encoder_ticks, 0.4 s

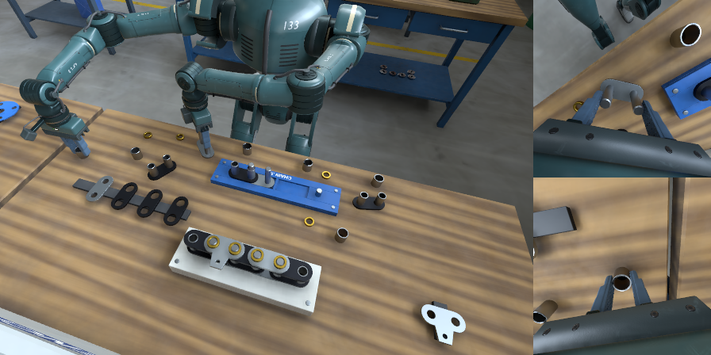R joints 79 66 -85 72 -92 84 1, 492 -494 25, 1 1 -100, 7 -100 -1, 28. L joints 92 -10 -96 86 -88 84 -131, 342 -143 57, 0 0 -100, 72 69 0, 67. Torso joints 375. Base. Camera 908 215 673, -60 -15 -78, -29 96 4
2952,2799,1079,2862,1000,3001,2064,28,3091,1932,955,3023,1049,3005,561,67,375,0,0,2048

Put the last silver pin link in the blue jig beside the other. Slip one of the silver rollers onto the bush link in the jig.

2979,2808,1090,2897,998,3039,2079,19,3123,1941,989,3033,1077,3034,561,57,375,0,0,2048
